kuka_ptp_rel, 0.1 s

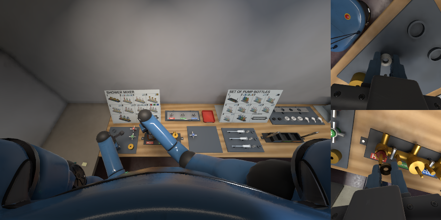R joints -46 17 91 0 -108 17, 398 113 148, 1 1 -100, 49 -87 0, 21. L joints 32 -13 106 0 -93 93, 315 360 39, 0 0 -100, 82 57 0, 21. Torso joints 828. Base. Head 0 57. Camera 100 1 890, 54 0 -84, 0 -100 0

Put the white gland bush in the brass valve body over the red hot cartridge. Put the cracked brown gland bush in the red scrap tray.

R: PTP_REL {A1 2.52, A2 -1.14, A3 1.68, A4 0.00, A5 -1.19, A6 -1.12}
R: GRIP(11.7)
L: PTP_REL {A1 -0.73, A2 0.04, A3 3.82, A4 0.01, A5 -3.87, A6 0.74}
L: GRIP(12.4)
